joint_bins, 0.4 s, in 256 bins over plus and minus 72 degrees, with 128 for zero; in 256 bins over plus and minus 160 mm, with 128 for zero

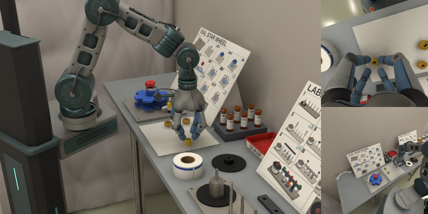R joints 126 -80 16 114 0 50 -48, 204 -383 50, 0 0 -100, 100 3 0, 33, tips 0 -26 158, 26 0 157, 0 26 157, -26 0 157. Torso joints 575. Base. Camera -757 -1177 687, 66 63 -40, 68 -73 -4

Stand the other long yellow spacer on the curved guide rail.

128 128 130 130 128 125 128 57 128 128 128 128 128 128 128 128 128 128 128 128 128 128 128 128
